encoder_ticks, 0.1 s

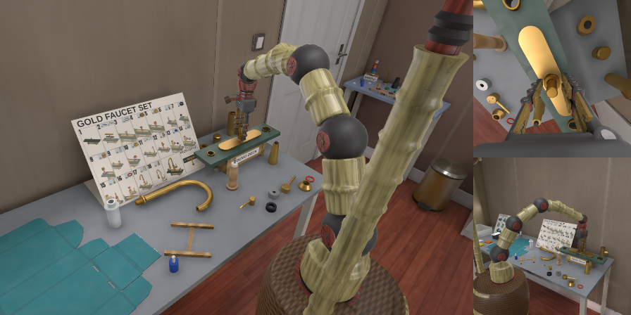R joints 22 32 19 66 0 62 89, 688 -269 149, 0 0 -100, 93 -36 0, 43. Torso joints 115. Base. Camera -109 563 818, 57 -59 -57, -67 -74 9
2302,2414,2263,2803,2048,2757,3055,43,115,0,0,2048

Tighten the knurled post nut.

2302,2414,2263,2802,2047,2758,2726,44,115,0,0,2048
